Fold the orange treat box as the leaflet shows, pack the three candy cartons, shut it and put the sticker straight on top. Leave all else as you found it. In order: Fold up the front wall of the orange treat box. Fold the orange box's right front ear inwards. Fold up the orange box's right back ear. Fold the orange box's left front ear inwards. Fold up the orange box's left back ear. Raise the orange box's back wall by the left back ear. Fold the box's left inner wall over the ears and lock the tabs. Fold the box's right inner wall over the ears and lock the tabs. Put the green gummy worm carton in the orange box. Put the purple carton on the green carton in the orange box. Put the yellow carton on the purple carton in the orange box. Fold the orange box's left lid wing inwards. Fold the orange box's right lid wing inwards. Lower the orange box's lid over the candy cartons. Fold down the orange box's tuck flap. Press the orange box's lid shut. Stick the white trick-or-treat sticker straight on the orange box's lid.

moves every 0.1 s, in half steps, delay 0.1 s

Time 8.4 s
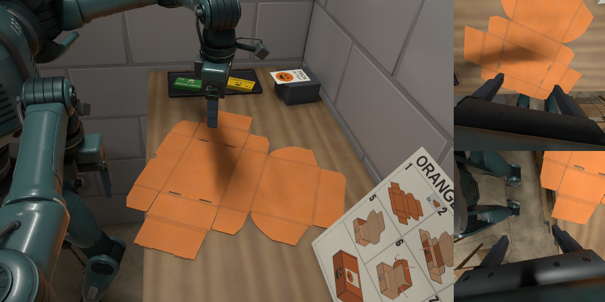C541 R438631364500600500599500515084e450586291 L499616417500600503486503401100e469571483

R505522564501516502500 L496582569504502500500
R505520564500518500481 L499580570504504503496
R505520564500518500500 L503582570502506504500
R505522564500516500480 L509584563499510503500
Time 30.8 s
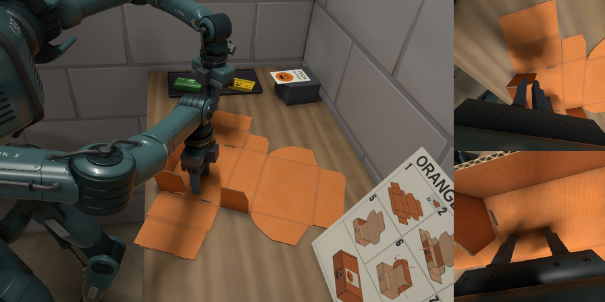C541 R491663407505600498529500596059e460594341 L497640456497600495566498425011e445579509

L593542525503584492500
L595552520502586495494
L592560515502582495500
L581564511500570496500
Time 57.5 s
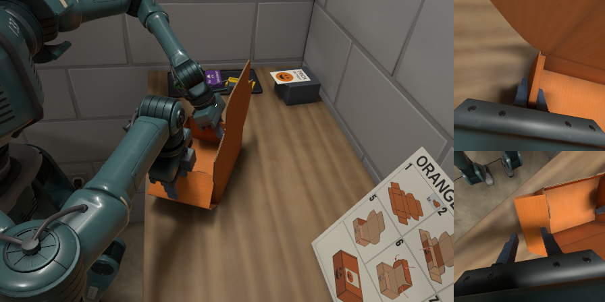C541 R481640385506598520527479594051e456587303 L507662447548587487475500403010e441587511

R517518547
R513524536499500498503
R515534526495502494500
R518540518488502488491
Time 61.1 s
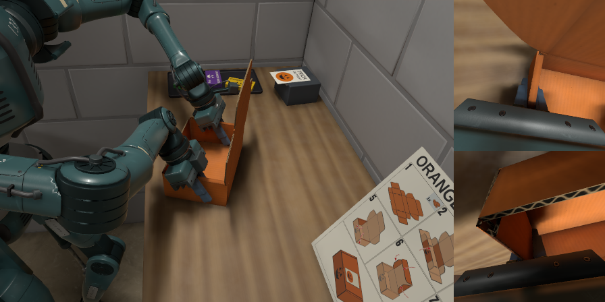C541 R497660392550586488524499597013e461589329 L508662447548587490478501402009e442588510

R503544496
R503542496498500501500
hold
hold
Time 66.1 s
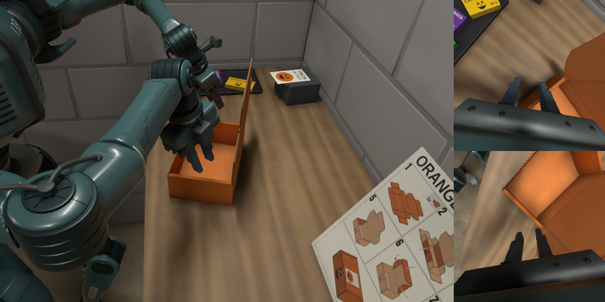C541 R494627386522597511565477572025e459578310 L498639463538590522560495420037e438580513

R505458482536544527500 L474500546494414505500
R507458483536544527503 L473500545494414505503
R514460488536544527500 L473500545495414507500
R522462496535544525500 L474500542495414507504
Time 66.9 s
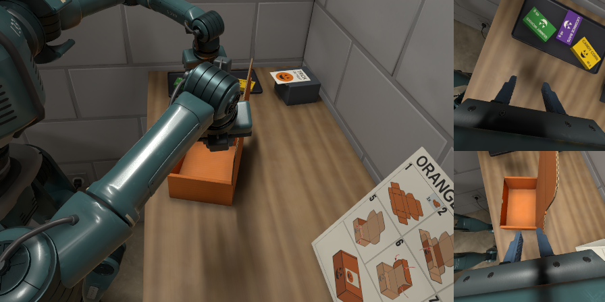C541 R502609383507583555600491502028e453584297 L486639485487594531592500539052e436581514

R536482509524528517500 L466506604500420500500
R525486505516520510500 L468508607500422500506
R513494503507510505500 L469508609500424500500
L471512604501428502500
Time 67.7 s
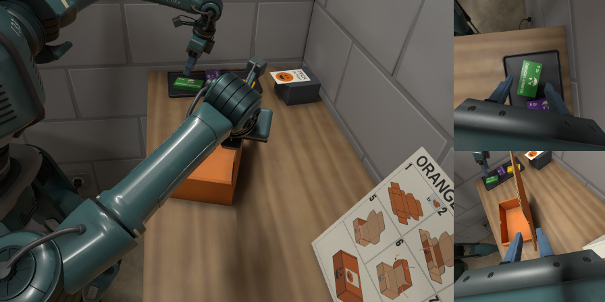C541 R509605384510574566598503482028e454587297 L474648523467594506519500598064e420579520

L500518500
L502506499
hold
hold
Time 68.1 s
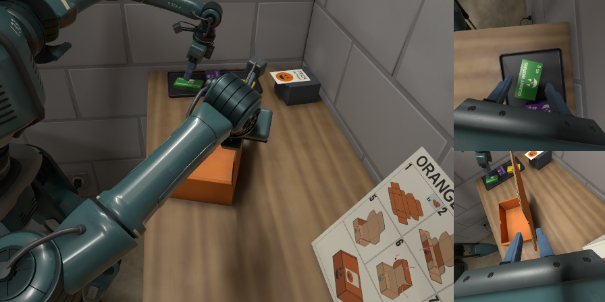C541 R509605384510574566598503482028e454587297 L475652524467594506520500598067e421580520

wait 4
R498500501 L496498497
R497500499
L497498499
hold
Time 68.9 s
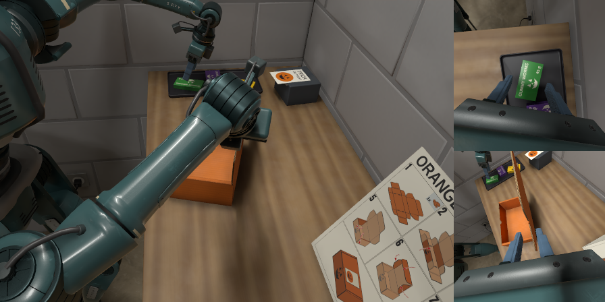C541 R509605384510575566598503482028e454587297 L474652523467594507520500598067e421580520

hold
L498522501
L496544502
L496546502
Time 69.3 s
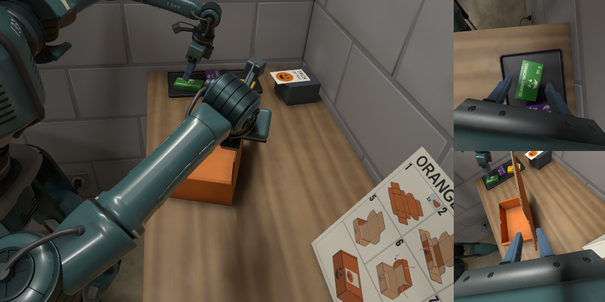C541 R509605384510574566598503482028e454587297 L474653523467594507520500598067e421580520

L496536502500502500497
L496520502
L500506500502500499497
L500500500502500499497
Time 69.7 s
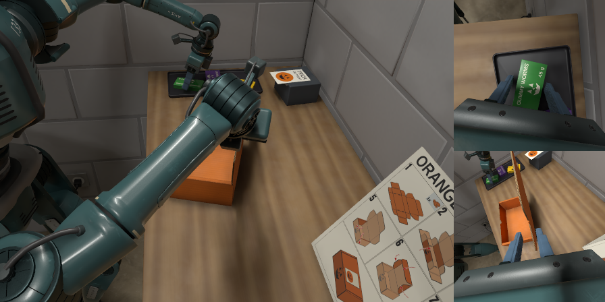C541 R509605384510574566598503482028e454587297 L473661524467594507521500598064e422582520

L500500500500500500497
L500500500500500500497
L500500500500500500497
L500498500499500498497
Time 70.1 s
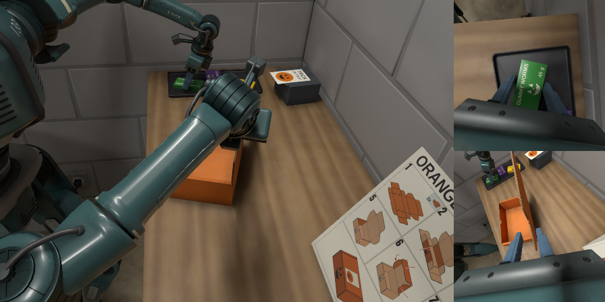C541 R509605384510574566598503482028e454587297 L473661524467594507521500598058e422582520

L500498500499500498497
L500500500500500500497
L501500502500500500497
L501500502500500500497
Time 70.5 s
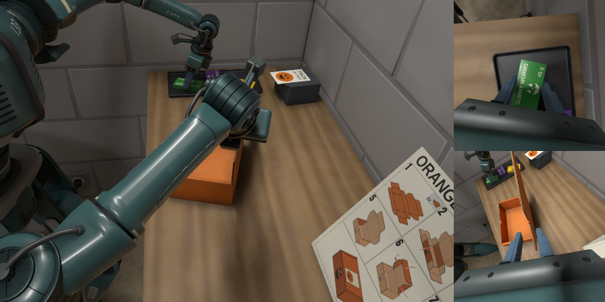C541 R509605384510574566598503482028e454587297 L473661524468594507521500598052e422581520

L500500500
L500500500500500500497
L500496500
L500470500
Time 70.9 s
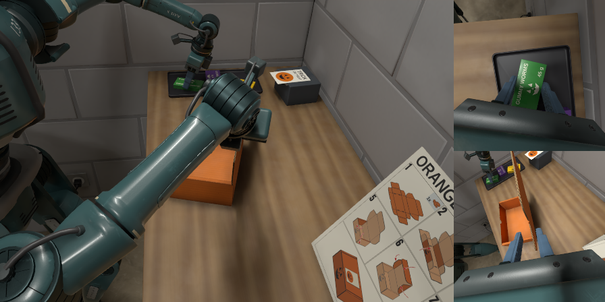C541 R509605384510574566598503482028e454587297 L473661524468594507521500598051e422581520

L501440497500502500500
L505416484500510500500
L511410463498524501500
L519436435501544502500
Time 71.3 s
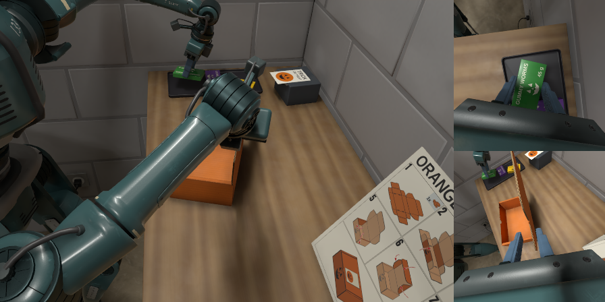C541 R509605384510575566598503482028e454587297 L474647521469595509526500596051e419579521

L526468409501562502500
Re502500499 L532486393500570500500e545502487
L534494392498570501500
L532494393498570501500
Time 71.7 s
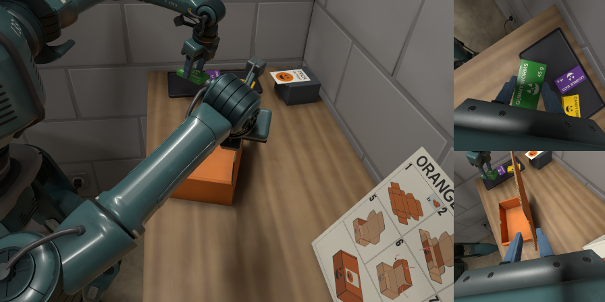C541 R509605384509575566598503482028e454587297 L480640501476594523567499574051e424579519

L528498390500566500500
L527496388500556500500
L525498387498548501500
L520500387498538501500
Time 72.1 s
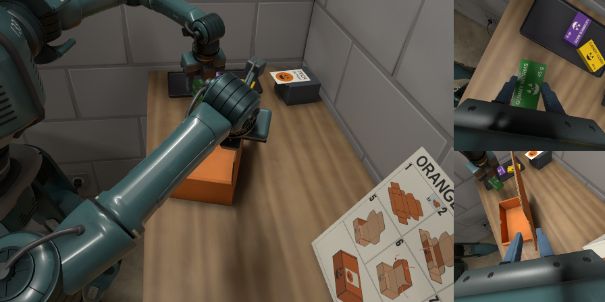C541 R509605384510575566598503482028e454587297 L486639476488594532594500535051e439581513

L517500385500532500500
L515500386500530500500
R500500500 L515500386498530501500e572494429
L515500386497530499500e571478418
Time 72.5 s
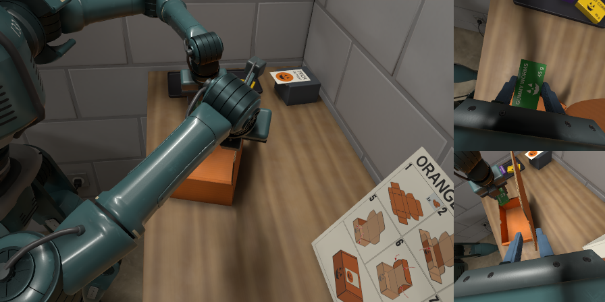C541 R509605384510575566598503482028e454587297 L490639451496594534599500510051e455584500

L516498387499528498500e564468417
L513500400500526500500e553476418
L511502414500522500500
L506512448498514501500
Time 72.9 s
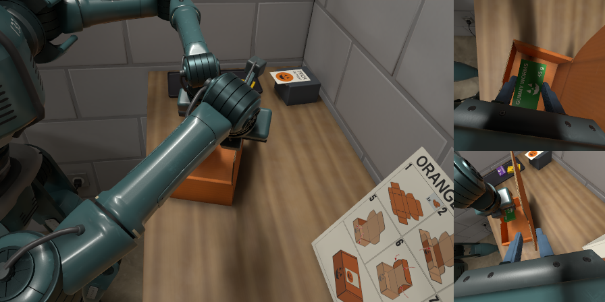C541 R509605384510574566598503482028e454586297 L493639428504594534599500489051e469578482

L503520479
L501516497
L500506500499500498500
L500500500
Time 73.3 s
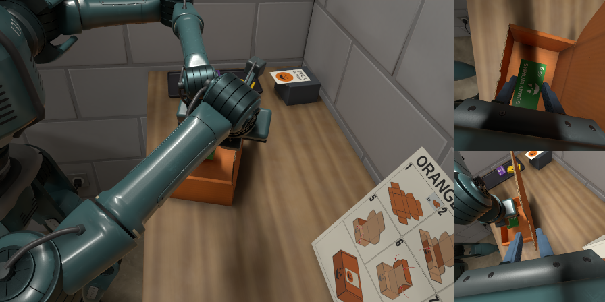C541 R509605384509575566598503482028e454587297 L494642423505594533599501485051e472580476

hold
hold
hold
L501498502
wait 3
L500518500500500500496
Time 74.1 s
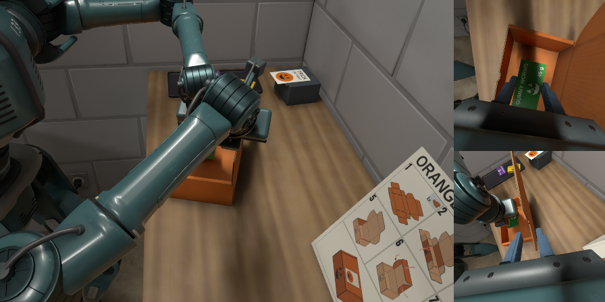C541 R509605384510574566598503482028e454587297 L494642423505594533599500485051e472580476

L500536500
L499548503
L499552503
L498554501
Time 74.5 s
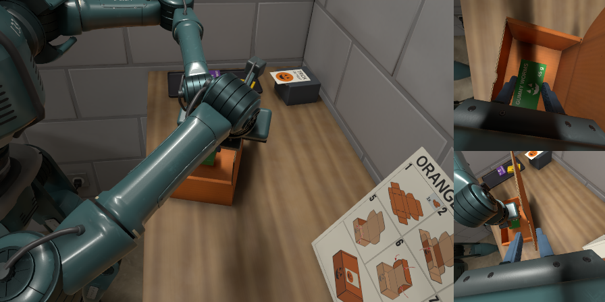C541 R509605384510574566598503482028e454587297 L494649423505594533599500485051e472583476

L498552501
L498544501
L498530501500500500510
L500516500500500500506
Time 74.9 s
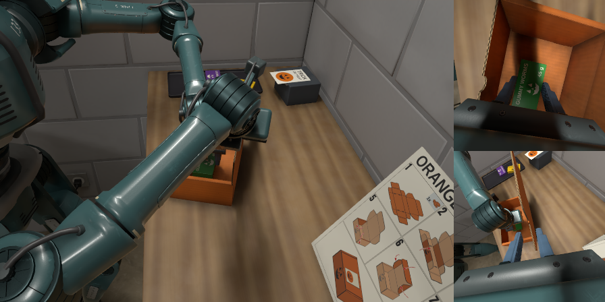C541 R509605384510575566598503482028e454587297 L493660424505594533599500485051e472588475

L500504500
hold
L500498500500500500510
L500496500
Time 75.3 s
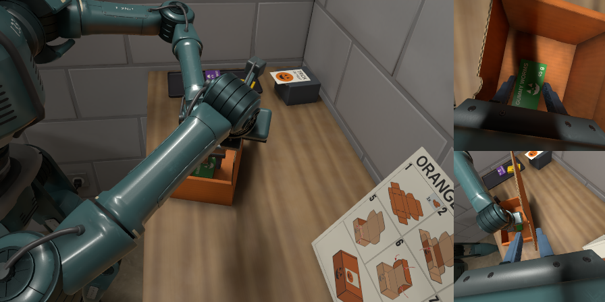C541 R509605384510574566598503482028e454587297 L493662424505594533599500485057e472589474

L500490500
L500466500
L502438504
L502416517498500501500
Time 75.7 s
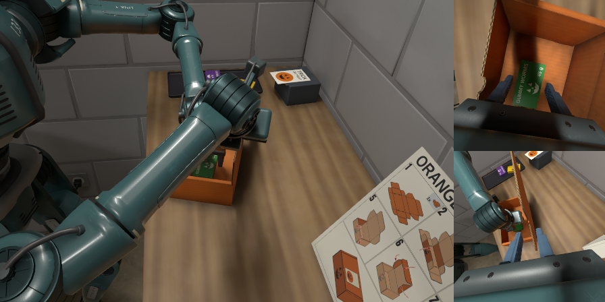C541 R509605384510574566598503482028e454587297 L493660424505594533599500485067e472588475

L502410539496498502500
L502438572492496502500
L503474601489496501500
L503492615489494501500
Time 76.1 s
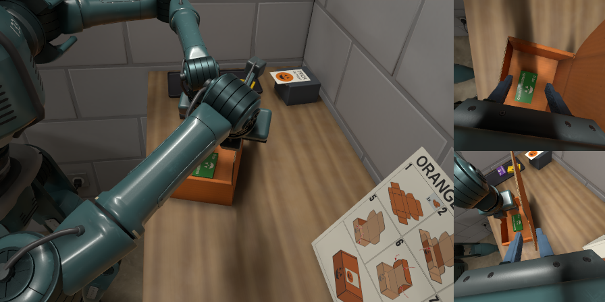C541 R509605384509574566598503482028e454587297 L494641432504595529599500486067e467580486

L503498615487494502500
L503498615487494502500
L503498615490494503500
L505498614490494503500
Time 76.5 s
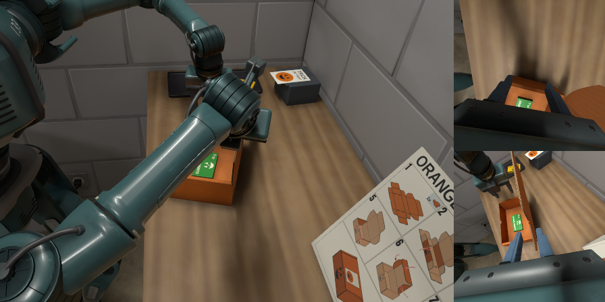C541 R509605384509574566598503482028e454587297 L494640458503598520600499490067e449579506

L505500614491494500500
L502502617494492501500
L500502618496490500500
L499504616500490500500
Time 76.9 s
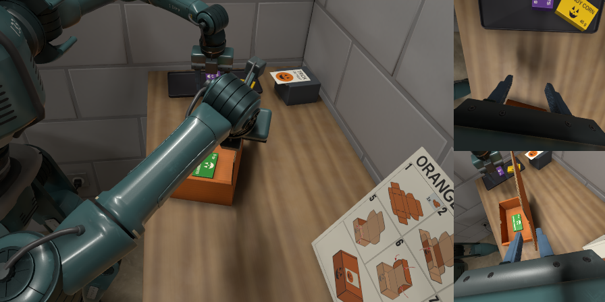C541 R509605384510574566598503482028e454587297 L495640483500599514600500495067e433579516

L498504617502490499500
L498504617500490500500
L499506616500490500500
L499506616502490499500
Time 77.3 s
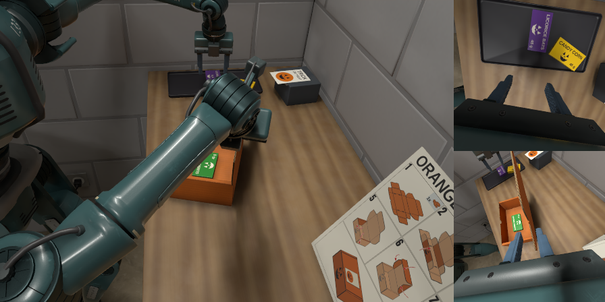C541 R509605384510574566598503482028e454587297 L495641509499599513600500503067e423578519

L499510610502490499500
L499532583500492500500
L500554549500496500500
L502552521
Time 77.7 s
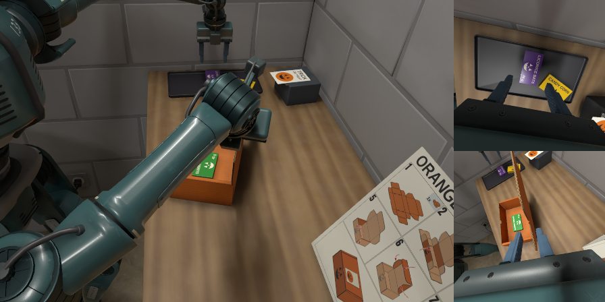C541 R509605384510574566598503482028e454587297 L494644532499599513599500510067e422579520

L500536504
L499518498
hold
hold
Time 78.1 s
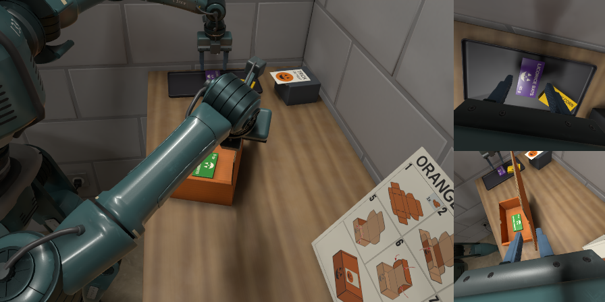C541 R509605384510574566598503482028e454587297 L494653535498599513599500511067e424580519

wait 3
L499502498
hold
L500500500
hold
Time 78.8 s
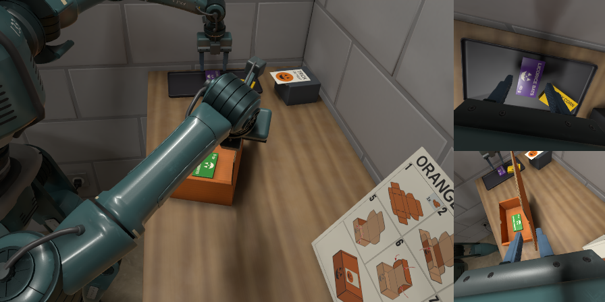C541 R509605384510574566598503482028e454587297 L494653535499599513599500511067e424580519

hold
L502520499
L502540499
L502540499
L502530499
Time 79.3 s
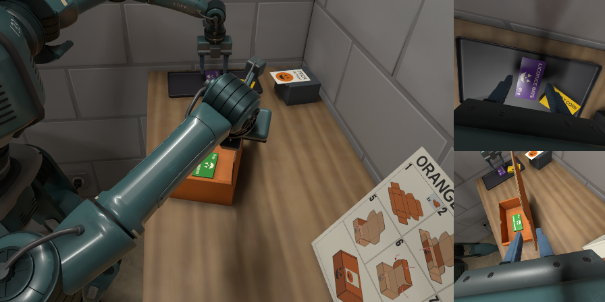C541 R509605384510574566598503482028e454587297 L495657535499599513599500511067e425581519

L500518500
hold
hold
L500498500500500500497
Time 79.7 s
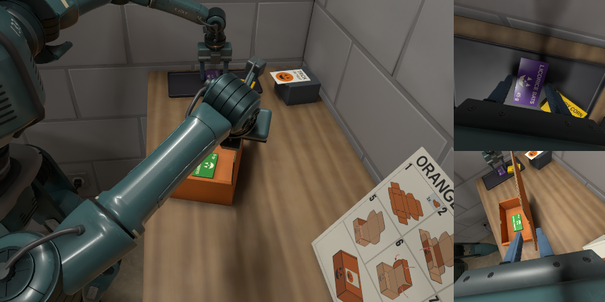C541 R509605384510574566598503482028e454587297 L495661535498599513599500511067e426582518

hold
L500500500500500500497
L500500500500500500497
L500500500500500500497
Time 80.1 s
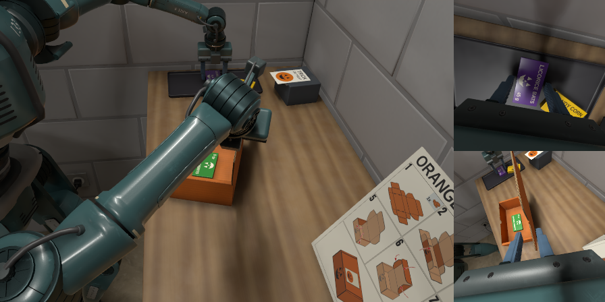C541 R509605384510574566598503482028e454587297 L495661535498599513599500511062e426582518

L500500500500500500497
L500500500500500500497
L500500500500500500497
L500500500500500500497
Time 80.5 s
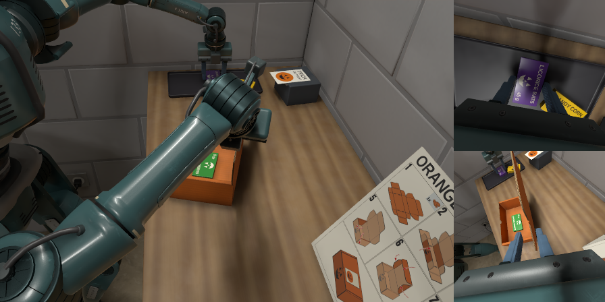C541 R509605384510574566598503482028e454587297 L495661535498599513599500511056e426582518

L500500500500500500497
L500500500500500500497
hold
L500496500500500500497
L500472500
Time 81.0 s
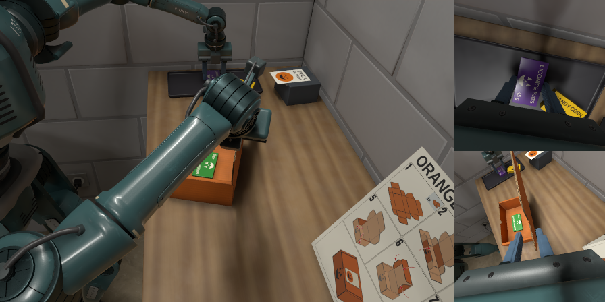C541 R509605384510574566598503482028e454587297 L495661535498599513599500511051e426582518

L501442497
L501418484
L502412468500502500500
L502436437500506500500
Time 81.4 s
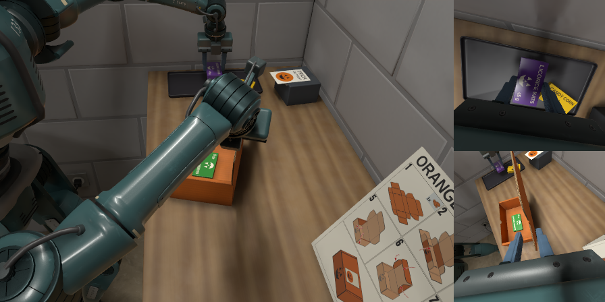C541 R509605384510575566598503482028e454587297 L495650533499599513599500510051e423580519

L500468406500508500500
L500486393501510502500
L501494390501510502500
L500498388500510500500
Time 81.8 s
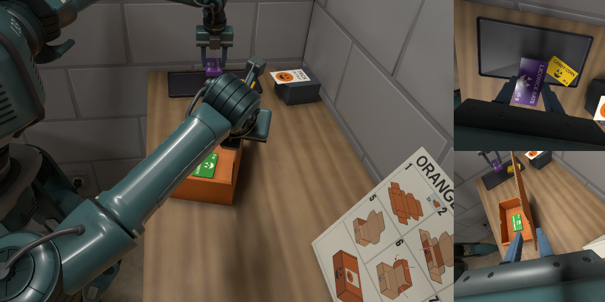C541 R509605384509574566598503482028e454587297 L495641515500599514600500505051e423579520

L501498386498510501500
L501498390498510501500
L500498388500510500500e547498483
L499496389500508500500
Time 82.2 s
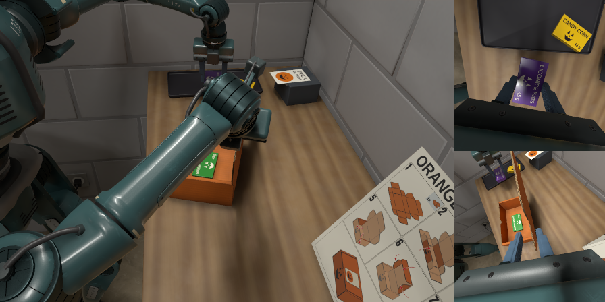C541 R509605384509575566598503482028e454587297 L495640490500599514600500497051e430580517

L499496389498506501500
L496500388498506501500
L496500388500506500500
L496500388500506500500
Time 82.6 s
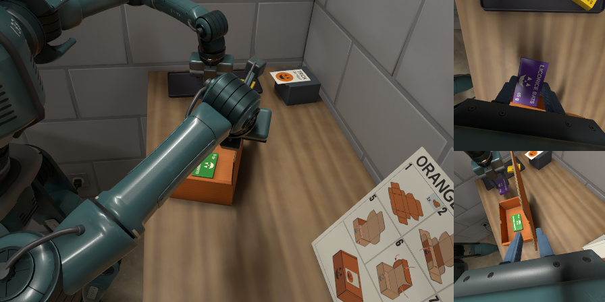C541 R509605384510575566598503482028e454587297 L495640466501599513600500492051e442581511

L496500388
L494500389498506501500
L495500391
L497500403500504500500
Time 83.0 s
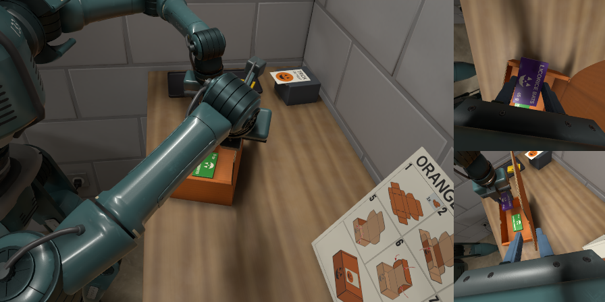C541 R509605384510575566598503482028e454587297 L494640441502599513599500487051e457583498

L498502419500504500500e544502440
L498512452e524502463
L499520480e507508488
L498516496e501508497
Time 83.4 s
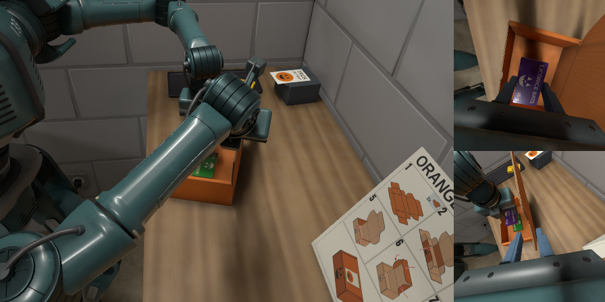C541 R509605384510574566598503482028e454586297 L493641424502599514599500485051e467584486

L500504500499502498500
hold
hold
hold
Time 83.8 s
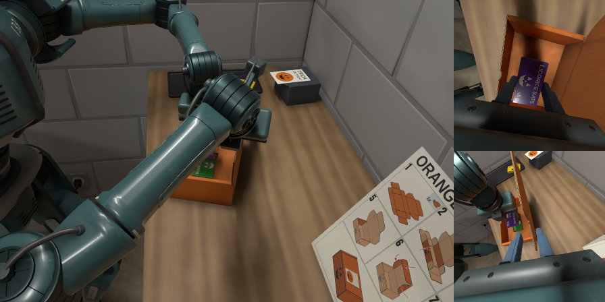C541 R509605384510574566598503482028e454587297 L493643423502599513599500484051e467585486

hold
hold
L501500502
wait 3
L500520500500500500495
